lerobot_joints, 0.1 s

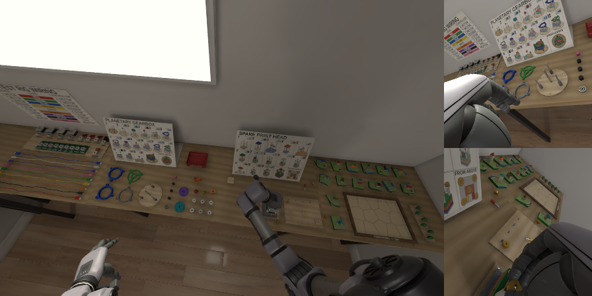R joints -8 -3 90 -35 -101 120, 289 -352 105, 0 0 -100, -51 -86 0, 10, tips 15 34 124, 22 59 125, 5 59 125, -12 42 56, -28 39 51. L joints -19 19 133 11 -76 14, 369 320 271, 0 0 -100, -100 0 0, 96, tips 15 12 123, 26 -105 124, 5 -106 125, -16 -106 122, -40 -102 103. Torso joints 762. Base. Head -28 58. Camera 221 -32 961, 47 -25 -85, -47 -88 0
{"right_j1.pos": -7.8, "right_j2.pos": -3.2, "right_j3.pos": 89.8, "right_j4.pos": -35.0, "right_j5.pos": -101.2, "right_j6.pos": 119.9, "right_grip.pos": 10, "right_thumb_x.pos": 15.0, "right_thumb_y.pos": 34.1, "right_thumb_z.pos": 123.8, "right_index_x.pos": 21.5, "right_index_y.pos": 59.2, "right_index_z.pos": 124.9, "right_middle_x.pos": 5.0, "right_middle_y.pos": 58.6, "right_middle_z.pos": 124.7, "right_ring_x.pos": -11.6, "right_ring_y.pos": 41.5, "right_ring_z.pos": 56.4, "right_little_x.pos": -27.6, "right_little_y.pos": 39.5, "right_little_z.pos": 51.2, "left_j1.pos": -19.1, "left_j2.pos": 19.3, "left_j3.pos": 133.4, "left_j4.pos": 10.9, "left_j5.pos": -76.1, "left_j6.pos": 13.5, "left_grip.pos": 100, "left_thumb_x.pos": 15.0, "left_thumb_y.pos": 12.0, "left_thumb_z.pos": 123.1, "left_index_x.pos": 25.9, "left_index_y.pos": -105.4, "left_index_z.pos": 124.4, "left_middle_x.pos": 5.0, "left_middle_y.pos": -106.2, "left_middle_z.pos": 125.3, "left_ring_x.pos": -16.1, "left_ring_y.pos": -106.3, "left_ring_z.pos": 121.7, "left_little_x.pos": -39.7, "left_little_y.pos": -102.0, "left_little_z.pos": 103.2, "t1.pos": 762.2, "forward.pos": 0.0, "left.pos": 0.0, "turn_left.pos": 0.0, "pan.pos": -28.0, "tilt.pos": 58.0}

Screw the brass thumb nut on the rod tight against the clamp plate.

{"right_j1.pos": -7.9, "right_j2.pos": -3.3, "right_j3.pos": 89.9, "right_j4.pos": -35.3, "right_j5.pos": -100.8, "right_j6.pos": 119.2, "right_grip.pos": 0, "right_thumb_x.pos": 16.0, "right_thumb_y.pos": 39.6, "right_thumb_z.pos": 122.2, "right_index_x.pos": 21.5, "right_index_y.pos": 56.7, "right_index_z.pos": 123.9, "right_middle_x.pos": 5.0, "right_middle_y.pos": 55.6, "right_middle_z.pos": 123.7, "right_ring_x.pos": -11.6, "right_ring_y.pos": 43.4, "right_ring_z.pos": 55.6, "right_little_x.pos": -27.3, "right_little_y.pos": 39.5, "right_little_z.pos": 51.2, "left_j1.pos": -19.0, "left_j2.pos": 19.3, "left_j3.pos": 133.4, "left_j4.pos": 11.0, "left_j5.pos": -76.1, "left_j6.pos": 13.5, "left_grip.pos": 100, "left_thumb_x.pos": 15.0, "left_thumb_y.pos": 11.9, "left_thumb_z.pos": 123.1, "left_index_x.pos": 25.9, "left_index_y.pos": -105.4, "left_index_z.pos": 124.4, "left_middle_x.pos": 5.0, "left_middle_y.pos": -106.2, "left_middle_z.pos": 125.3, "left_ring_x.pos": -16.1, "left_ring_y.pos": -106.3, "left_ring_z.pos": 121.7, "left_little_x.pos": -39.7, "left_little_y.pos": -102.0, "left_little_z.pos": 103.2, "t1.pos": 762.2, "forward.pos": 0.0, "left.pos": 0.0, "turn_left.pos": 0.0, "pan.pos": -27.9, "tilt.pos": 58.0}
